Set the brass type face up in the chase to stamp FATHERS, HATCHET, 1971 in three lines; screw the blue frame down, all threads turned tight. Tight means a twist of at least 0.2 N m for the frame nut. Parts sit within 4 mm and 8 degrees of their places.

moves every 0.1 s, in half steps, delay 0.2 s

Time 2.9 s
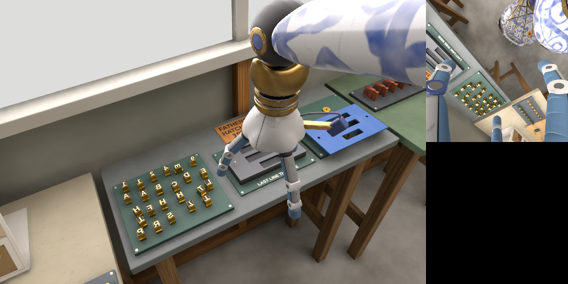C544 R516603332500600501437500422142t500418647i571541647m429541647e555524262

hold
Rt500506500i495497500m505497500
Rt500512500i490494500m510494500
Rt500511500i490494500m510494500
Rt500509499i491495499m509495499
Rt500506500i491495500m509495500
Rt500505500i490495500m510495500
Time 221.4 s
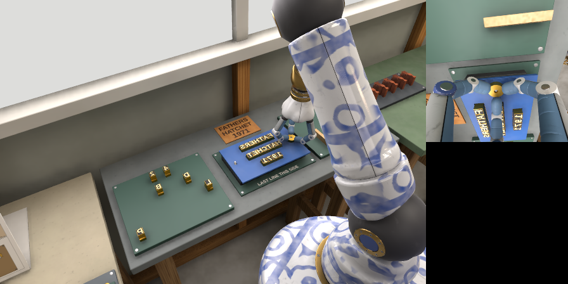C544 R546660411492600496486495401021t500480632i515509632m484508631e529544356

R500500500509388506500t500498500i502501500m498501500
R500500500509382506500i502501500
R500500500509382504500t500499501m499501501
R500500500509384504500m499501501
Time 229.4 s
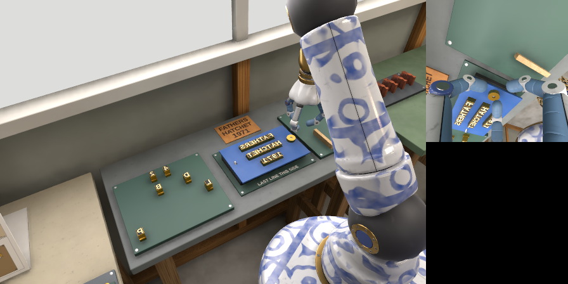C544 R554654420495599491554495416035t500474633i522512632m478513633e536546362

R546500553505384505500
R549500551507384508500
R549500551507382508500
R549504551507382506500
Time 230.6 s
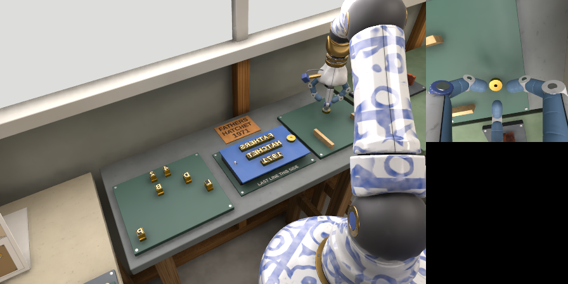C544 R581659450500600499527501596035t500474633i522512632m478513633e565561379

hold
hold
R503512495
R508526493
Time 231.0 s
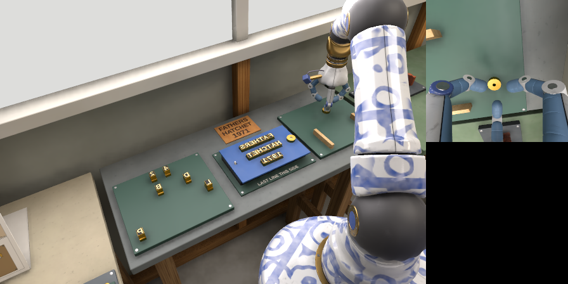C544 R582659450500600500525500597035t500474633i522512632m478513633e565561379

R507530495e513512507
R502526498
R500520498500500500500
R498514500
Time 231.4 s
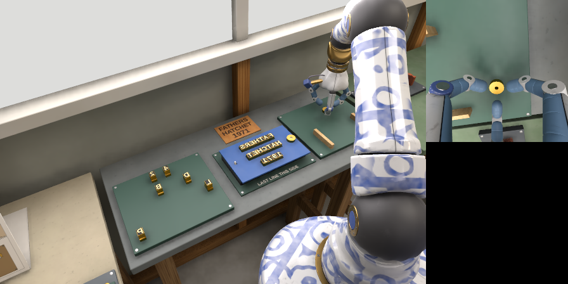C544 R583663449500600500525500597035t500474633i522512632m478513633e567562379

R500506500
hold
hold
Rt500505500i496498500m504497500
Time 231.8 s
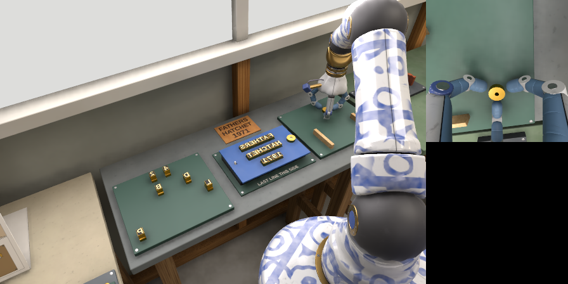C544 R583667449500600500525500597035t500474633i522512632m478513633e567563380

hold
Rt500505500i496498500m504497500
Rt500504500i496498500m504498500
Ri496498500m504498500
Rt500498500i500500501m502499500
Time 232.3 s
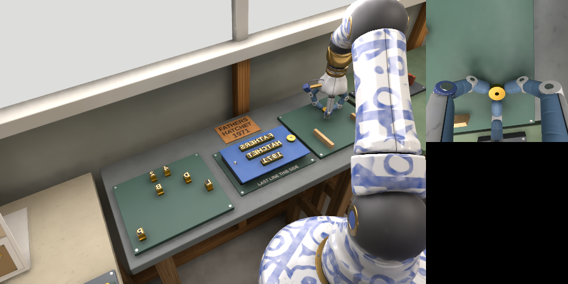C544 R583667449500600500525500597027t500479633i518511632m481510633e567563380

Rt500500498i498499498m503499498
Rt500503497i495497496m505497496
Rt500505497i493496495m507496495
hold
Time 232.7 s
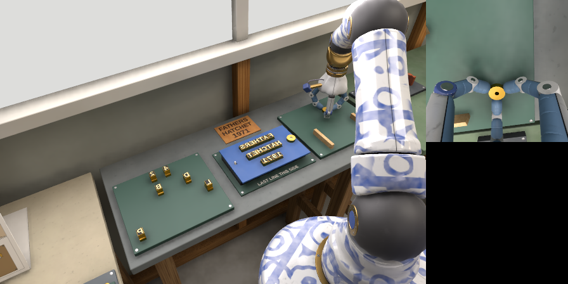C544 R583666449500600500525500597024t500479633i517510633m483509633e567563380

R500496500
R500488500
R500472500
R500454500
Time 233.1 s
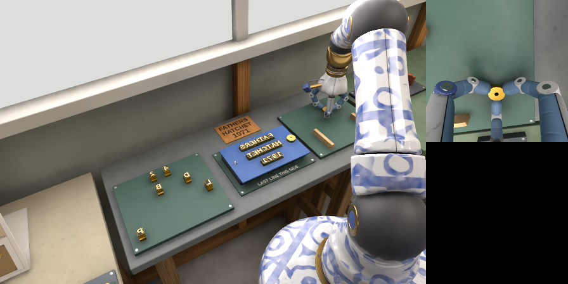C544 R583666449500600500525500597022t500480632i516509631m484508632e567563380

R489446492500484500500
R470448477500456500500
R450458463500426500500
R436468452500404498500
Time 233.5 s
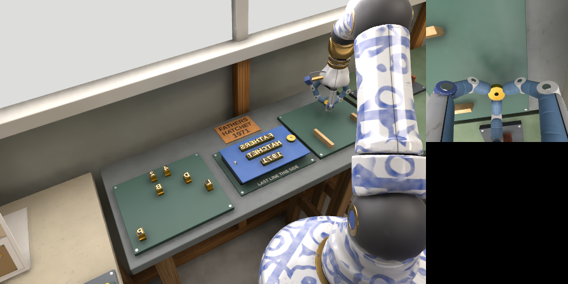C544 R582658449500600500521500598022t500481632i516509631m484508632e567559377

R429480446498392498500
R426490446498388500500
R426498446498388500500
R426500446498390500500
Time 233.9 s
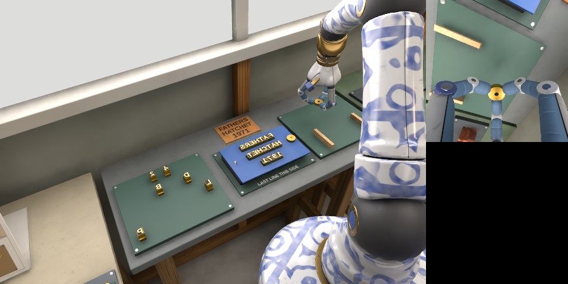C544 R570651439501600501457499590022t500481632i516509631m484508632e564548368

R426498444498388500500
R426498444498386498500
R427498446498388498500
R426500446496388499500
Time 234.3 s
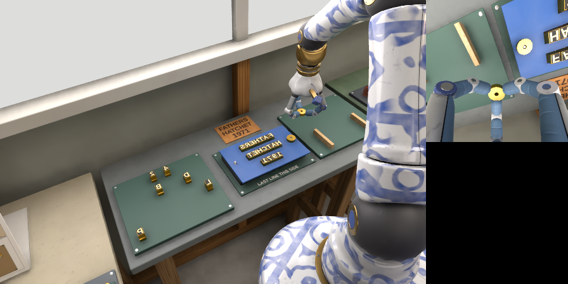C544 R554651428501600501405501530022t500481632i516509631m484508632e563542361

R427500446496390499500
R427500446496390497500
R428498444496388497500
R426498444496388499500t500504498i495497498m506498497e499496494
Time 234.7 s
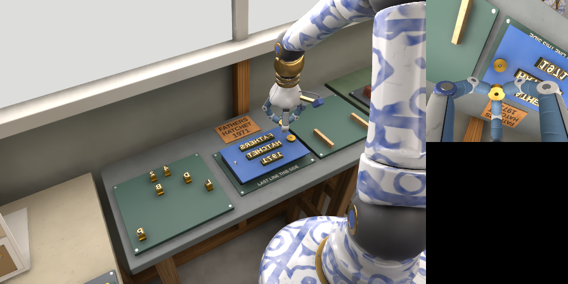C544 R538651416503600502413503451022t500481632i516509631m484508632e561538356

R427498446496390499500
R427500446496388499500
R427500446496388497500
R427500446495390497500
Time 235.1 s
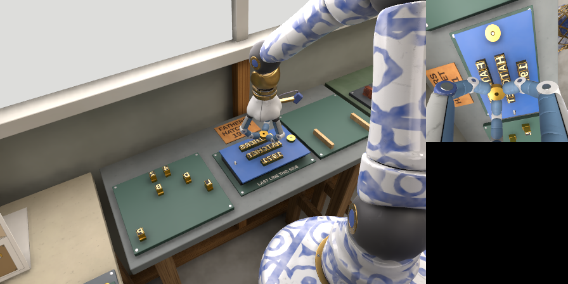C544 R523651404504600502477503403022t500481632i516509632m484509632e560537354

R434500452495404497500
R450500465496426499500
R472498480498454502500
R490500490
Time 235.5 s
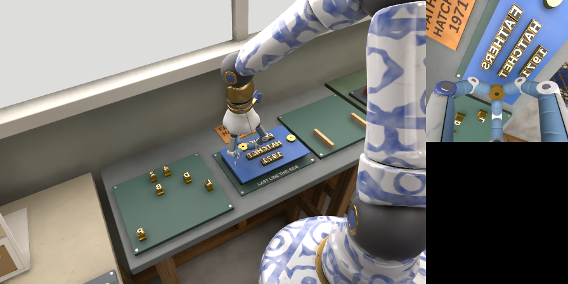C544 R508651393505600502553499415022t500481632i516509632m484509632e557538356

R498500498500496500500
hold
hold
R498518500
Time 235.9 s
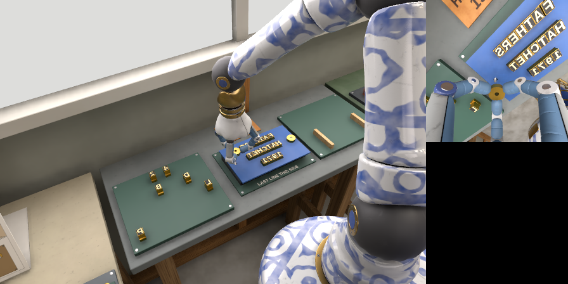C544 R504651390504600502569499428022t500481632i516509632m484509632e557538357

R496536499i494497496
R496538499
R500528498
R502518500
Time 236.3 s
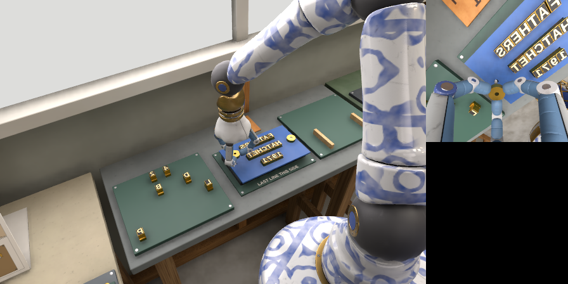C544 R503655390505600503569499428022t500481632i516509632m484509632e555540359

R500512500
R500508500
R500506500
R500504500
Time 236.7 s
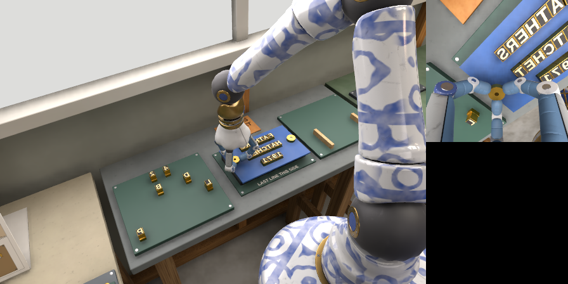C544 R503660390505600502569499428022t500481632i516509632m484509632e554542362

hold
hold
R500500500502548500500
R500500500506594499500
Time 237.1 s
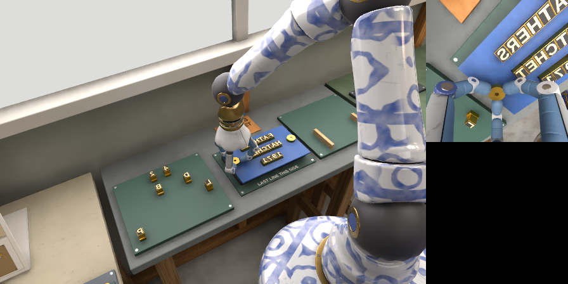C544 R503661390505600503569499428022t500481631i516509632m484509632e554542362

R500500500508612500500
R500500500508614500500
R500500500508614500500
R500500500508614500500
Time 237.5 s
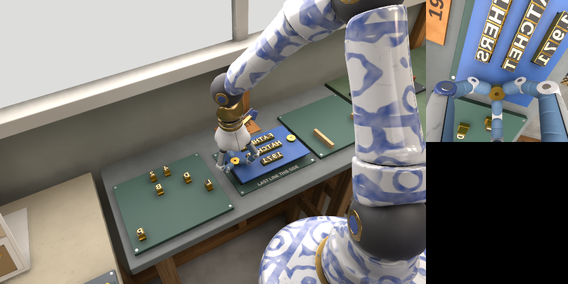C544 R503661390506600503532501405022t500481631i516509632m485509631e549540359

R500498500510614502500
R500498500510614502500
R500500500510614502500
R500500500509614504500
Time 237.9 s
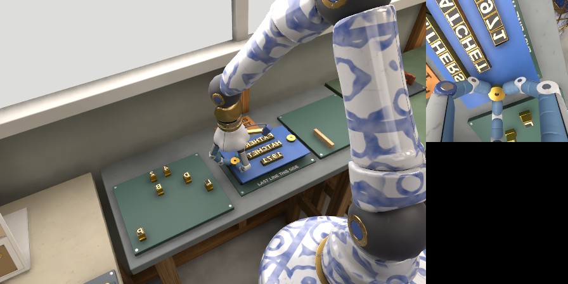C544 R503661390507600504442507419022t500481632i516509632m485509631e542538354

R500498500509614504500
R500498500509616504500
R500500500509616504500
R500500500509614504500
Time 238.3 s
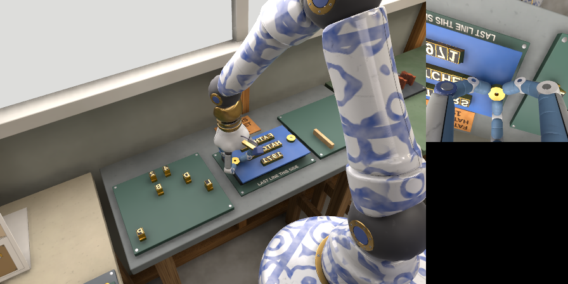C544 R503661390507600504401508488022t500481632i516509631m484509632e537537350

R500500500507612504500e484498488
R500500498507612504500
R500500498510614502500
R500500498510614502500
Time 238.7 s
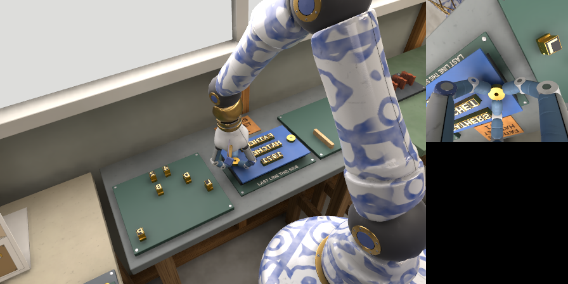C544 R503661390507600504425503566022t500481632i516509631m484509632e533537347

R500498500509616504500
R500498500509616504500
R498500500509612504500t500504498i494498498m506496496
R498500500509612504500
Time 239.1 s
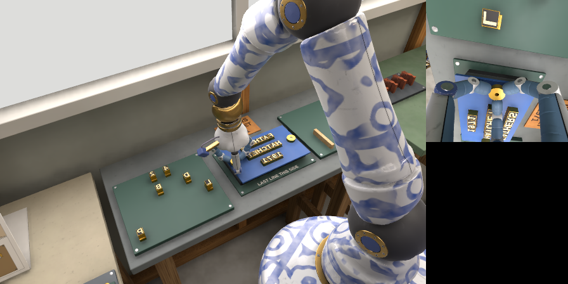C544 R503661390508600504500496600022t500481631i516509631m484510632e528537343

R500498500510614502500
R500498500510614502500
R500500500509614504500
R500500500509612504500
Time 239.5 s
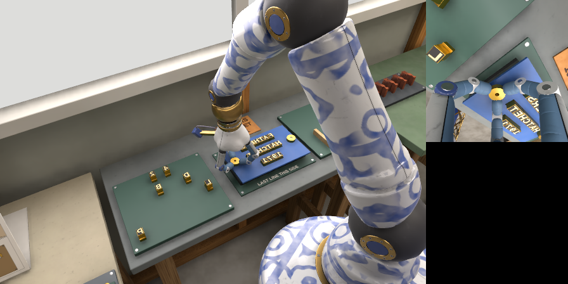C544 R503661390507600504574492567022t500481631i516510632m484510632e523538339

R500500500510614502500
R500500500510614502500
R498498500509614504500e475510481
R500498500509612504500
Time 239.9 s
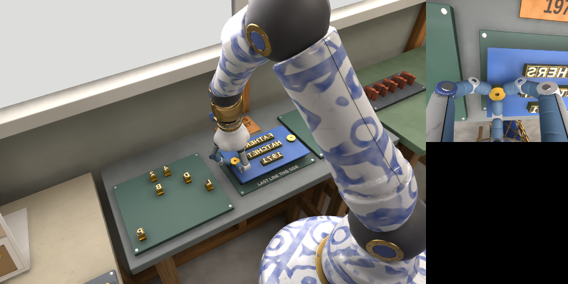C544 R503661390508600504599493490022t500482631i516510632m484510632e517539335

R500500500510614502500t500503498i494496495e461518473
R500500500510608502500e443530461
R500500500506568501500e454526468
R498498500502524500500i493497496
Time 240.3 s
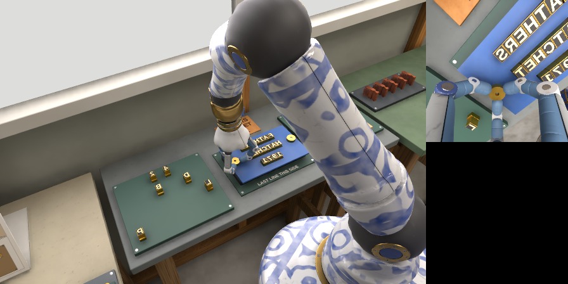C544 R503661390507600504567498426022t500482631i516510633m484510632e510542330

hold
hold
R500496500t500502499i495498497m504497498e497502495
R500492500t500501499i498499499m501499499e494504491
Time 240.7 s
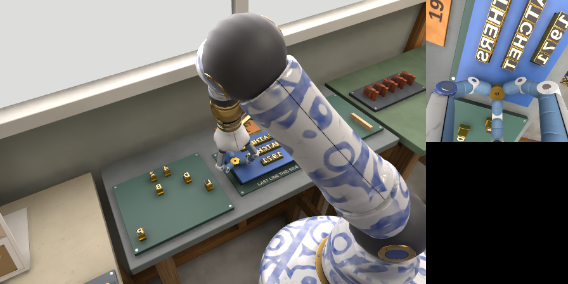C544 R503661390508600504532501405022t500481631i516510632m485509632e504545326

R500494500500498500500t500499500i501500500m499500500e492504490
R500496500500490500500t500499500i501501500m499501500e495504495
R500500500496454499500t500498500i502501500m498501500e509494506
R500500500493414496500t500497500i502501500m498501500
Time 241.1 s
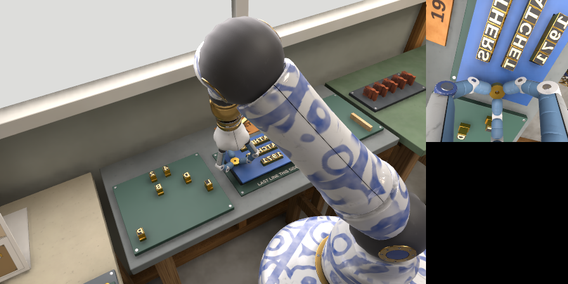C544 R503660390508600504532501405023t500481631i517510632m484510632e503546325

R502500500491392496500
R502500500491386496500i502501500m498501500e543474529
R500498500491386496500t500499501
R500498500491386496500
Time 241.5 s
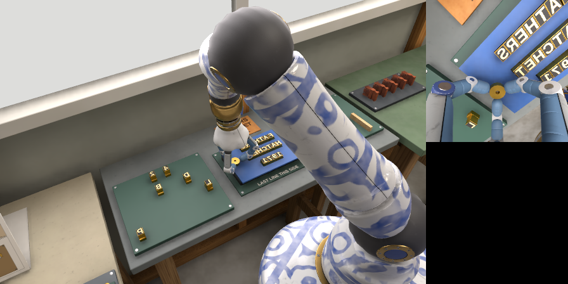C544 R503660390508600504576496435028t500478632i519511633m482511632e507543328

R500500498490386498500
R500500500490386498500m499500500
R502498500491388496500
R500500500491386496500
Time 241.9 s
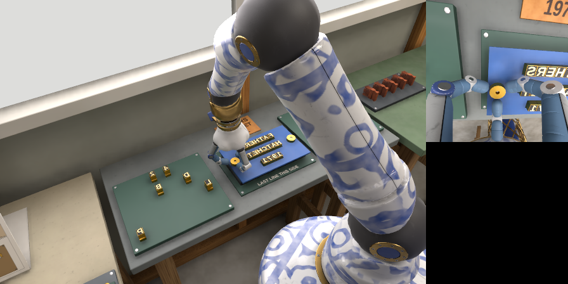C544 R503660390508600504599492513030t500477632i520512633m481511632e515539333

R500500500491386496500
R500500500490386498500
R500500500490388498500
R500498500491386496500
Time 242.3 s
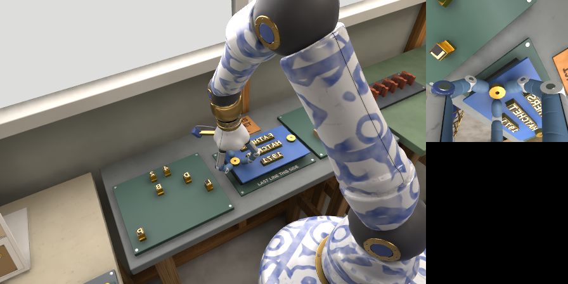C544 R503660390508600504556492583031t500477633i520512633m480511632e521538337

R500498500491386496500
R500500500491386496500
R502500500491386496500
R500500500491386496500
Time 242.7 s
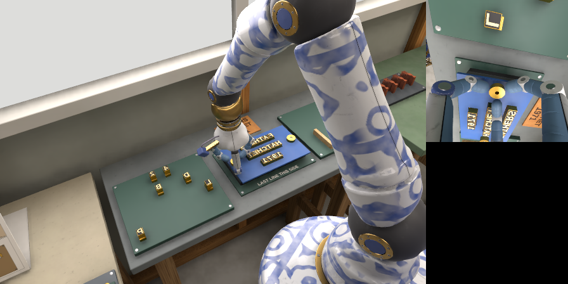C544 R503660390508600504476498597031t500477633i520512633m480511632e526537341

R500500500491386496500
R500500500491386496500
R500500500491386496500
R500500500491386496500
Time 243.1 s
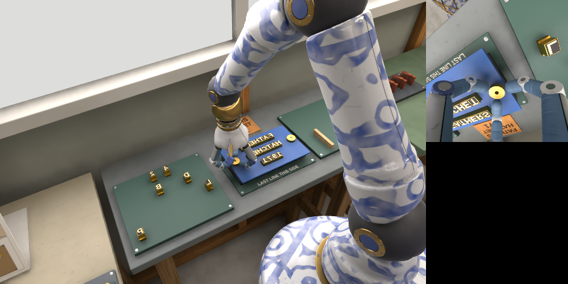C544 R503660390508600504412505547031t500477633i520512633m480511632e531536345

R500500500491386496500
R500500500491386496500
R500500500491386496500
R500498500491386496500
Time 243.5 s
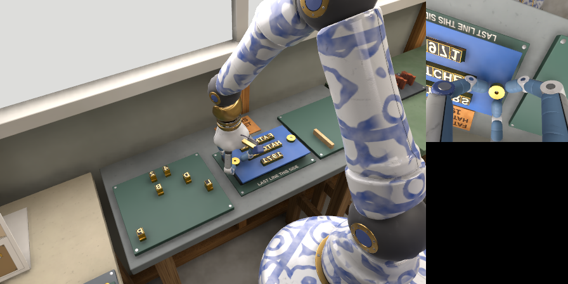C544 R503660390508600504406509466031t500477633i520512633m480511632e536537348

R500498500491388496500
R500500500490386498500
R502500500490386498500
R502500500491386496500
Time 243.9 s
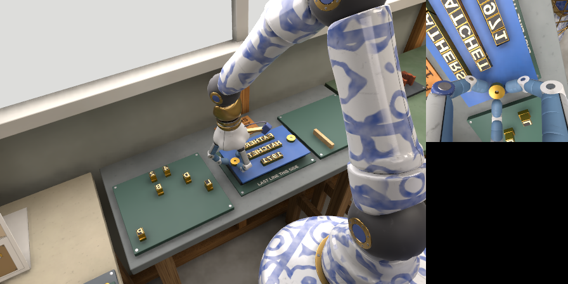C544 R503660390508600504463507407031t500477633i520512633m480511632e540537352

R500502500491386496500
R500506500493394496500
R500504500494432499500
R500500500498474500500
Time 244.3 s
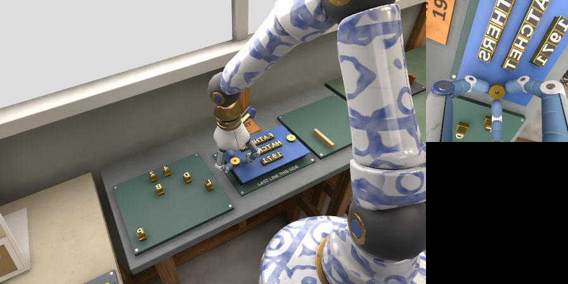C544 R503660390508600504544500410031t500477633i520512633m480511632e546539357

R500500500
hold
Rt500503500i498499500m502499500
R500500498500502500500t500505500i496497500m504498500
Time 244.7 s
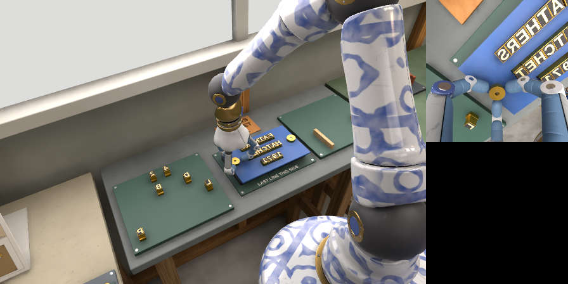C544 R503660390508600504569497428031t500477633i520512633m480511632e548540358

hold
R500500500500502500500t500501500i498499500m502499500
Rt500501498i498499498m502499498
R500500500500502500500t500503497i494497496m505497497
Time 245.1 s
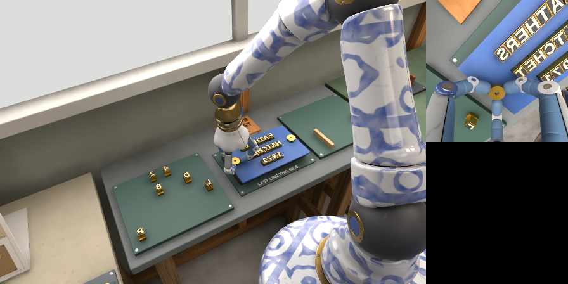C544 R503660390508600504569497427024t500480633i518510633m483510632e548540358

R500500500502510500500t500506496i492495494m507496495
R500500500504546503500
R500498498505586503500t500503499i496498498m503498498
R500498500507606504500m503497498
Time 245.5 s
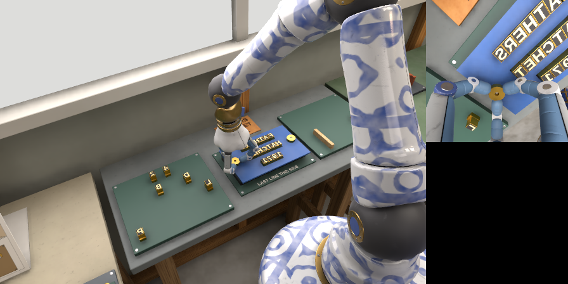C544 R503661390508600504563498422022t500481631i516509631m484509631e547540358

R500498500509614504500t500504498i495498497m504497497
R500498498509614504500i493497496m505496497
R500500498510616502500t500505497
R500500500510616502500
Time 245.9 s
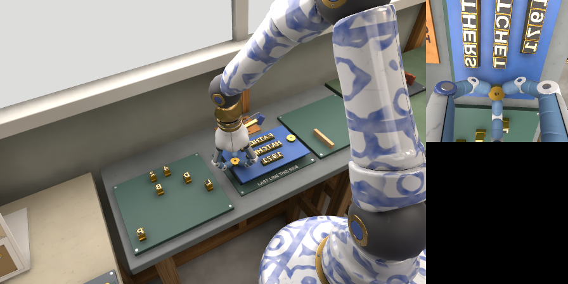C544 R503661390507600504491504400022t500481632i516509631m484510631e543538355

R500498500509614504500i494498497
R500498500509614504500m505495497
R500498498507614504500
R500498498507614504500
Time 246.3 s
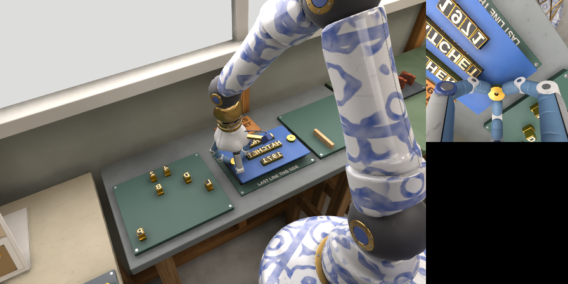C544 R503661390507600504420508441022t500481632i516508631m484510631e537537350

R500500500509614504500
R500500500510614502500m507496495
R500498500510614502500
R502500498509614504500
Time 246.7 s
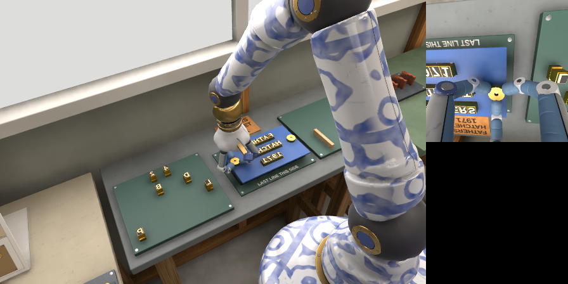C544 R503661390507600504402506521021t500481632i515509631m483509632e533537347

R500500498509614504500
R500500498509614504500i495498498m507494495
R500500498509614504500
R500498498509614504500
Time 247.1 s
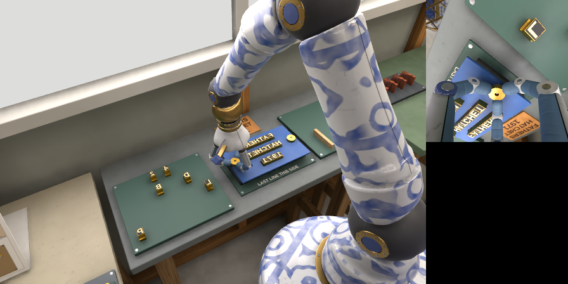C544 R503661390507600504450501586021t500482631i516509631m484510632e528537343

R500498498507614504500
R500500498510614502500
R500500498510614502500i494497497
R500500498509614504500m506494495
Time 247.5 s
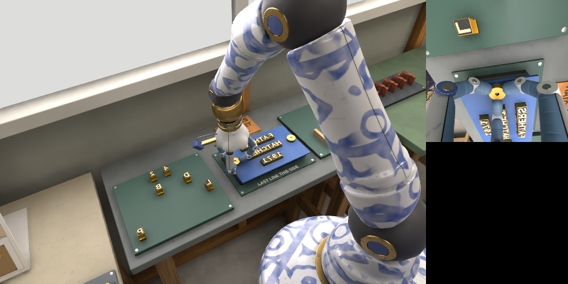C544 R503661390507600503521495598021t500482631i516509631m484510632e523537339

R500500498509614504500
R500500498509614504500
R500500498509614504500
R500500498507614504500
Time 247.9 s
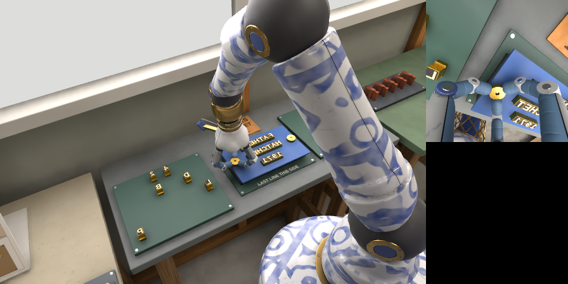C544 R503661390507600504586492550021t500482631i517509632m485509631e517539335

R500500500508614502500
R500500500510612502500
R500500498510614502500
R500500500509614504500i492498496
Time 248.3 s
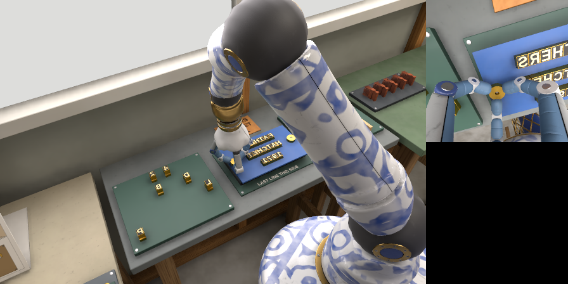C544 R503661390507600503595494468021t500481631i517508632m485508631e511542330

R500500500507606504500
R500500500506568501500
hold
Rt500503498i494500497m503496498
